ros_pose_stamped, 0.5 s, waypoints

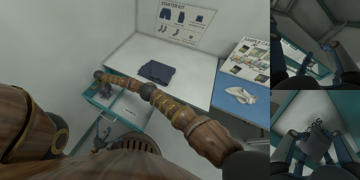R 534 378 656, 1 4 -100, 96 -27 0, 40, tips 0 -30 178, 30 0 178, 0 30 178, -29 0 179. L 233 286 515, 94 -34 -5, -5 2 -100, 30, tips 0 25 179, 146 0 158, 0 -24 179, -144 0 159. Base. Head 10 58. Camera 100 15 1515, 52 9 -85, 18 -98 0
right_pose: {position: {x: 0.5338, y: 0.3777, z: 0.6556}, orientation: {x: -0.796, y: -0.605, z: -0.013, w: 0.012}}
right_gripper: {position: 0.0404}
right_thumb: {thumb_x: 0.0000, thumb_y: -0.0298, thumb_z: 0.1783}
right_index: {index_x: 0.0299, index_y: 0.0005, index_z: 0.1782}
right_middle: {middle_x: 0.0001, middle_y: 0.0301, middle_z: 0.1785}
right_ring: {ring_x: -0.0292, ring_y: 0.0001, ring_z: 0.1785}
left_pose: {position: {x: 0.2335, y: 0.2858, z: 0.5151}, orientation: {x: -0.417, y: 0.592, z: -0.564, w: 0.397}}
left_gripper: {position: 0.0296}
left_thumb: {thumb_x: 0.0000, thumb_y: 0.0250, thumb_z: 0.1786}
left_index: {index_x: 0.1461, index_y: 0.0000, index_z: 0.1576}
left_middle: {middle_x: -0.0005, middle_y: -0.0242, middle_z: 0.1791}
left_ring: {ring_x: -0.1441, ring_y: 0.0000, ring_z: 0.1594}
base: {forward: 0.0000, left: 0.0000, turn_left: 0.000}
head: {pan: 0.176, tilt: 1.014}

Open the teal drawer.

right_pose: {position: {x: 0.5332, y: 0.3783, z: 0.6506}, orientation: {x: -0.796, y: -0.605, z: -0.013, w: 0.012}}
right_gripper: {position: 0.0402}
right_thumb: {thumb_x: 0.0000, thumb_y: -0.0295, thumb_z: 0.1781}
right_index: {index_x: 0.0298, index_y: 0.0003, index_z: 0.1782}
right_middle: {middle_x: 0.0002, middle_y: 0.0302, middle_z: 0.1785}
left_pose: {position: {x: 0.2335, y: 0.2857, z: 0.5151}, orientation: {x: -0.417, y: 0.592, z: -0.564, w: 0.397}}
left_gripper: {position: 0.0301}
left_thumb: {thumb_x: 0.0000, thumb_y: 0.0258, thumb_z: 0.1790}
left_index: {index_x: 0.1460, index_y: 0.0000, index_z: 0.1577}
left_middle: {middle_x: -0.0005, middle_y: -0.0246, middle_z: 0.1793}
left_ring: {ring_x: -0.1468, ring_y: 0.0000, ring_z: 0.1567}
base: {forward: -0.0001, left: 0.0001, turn_left: 0.000}
head: {pan: 0.173, tilt: 1.014}
